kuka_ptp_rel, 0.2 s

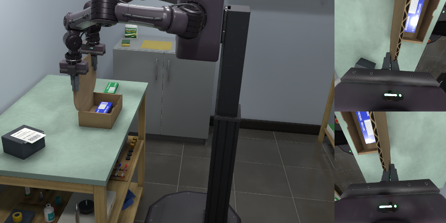R joints 98 20 -114 75 -72 12 -125, 563 -119 1017, 0 0 -100, 100 0 0, 2. L joints 101 27 -117 82 -69 12 -120, 549 159 1017, 0 0 -100, -100 -9 0, 2. Torso joints 852. Base. Camera -60 1609 1652, 13 -89 -43, -99 -16 4

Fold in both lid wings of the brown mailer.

R: PTP_REL {A1 -0.74, A2 0.80, A3 1.59, A4 1.03, A5 -1.05, A6 -1.34, A7 8.26}
R: GRIP(0.2)
L: PTP_REL {A1 -0.83, A2 0.90, A3 1.63, A4 1.00, A5 -1.07, A6 -1.29, A7 8.23}
L: GRIP(0.0)
